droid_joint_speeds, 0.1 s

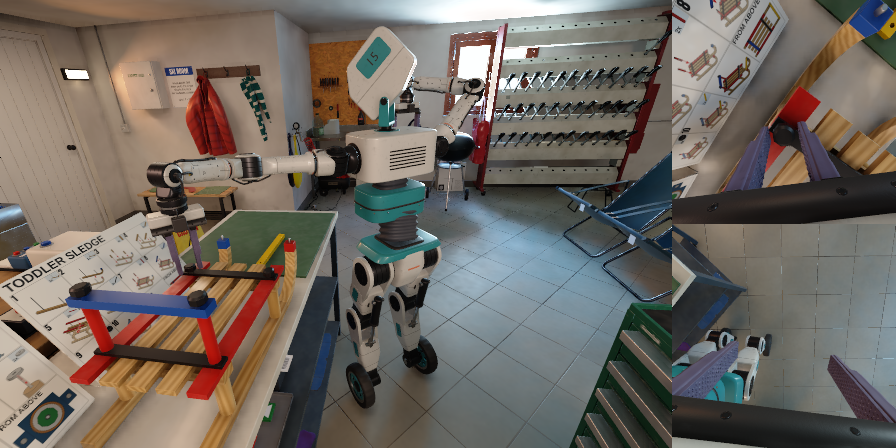R joints -3 131 33 110 -41 97 -143, 321 -300 367, 0 0 -100, 0 -100 0, 128. L joints 110 81 61 50 -85 -100 -124, -104 786 173, 1 1 -100, 13 -99 0, 40. Torso joints 389. Base. Camera -947 746 602, 82 -41 -40, -46 -89 -4

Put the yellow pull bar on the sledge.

[0.00, 0.00, 0.00, 0.00, 0.00, 0.00, 0.00, 0.00, -0.12, 0.23, -0.83, -0.24, 0.78, -0.60, 0.17, 0.69, 0.000, 0.000, 0.000, 0.00]
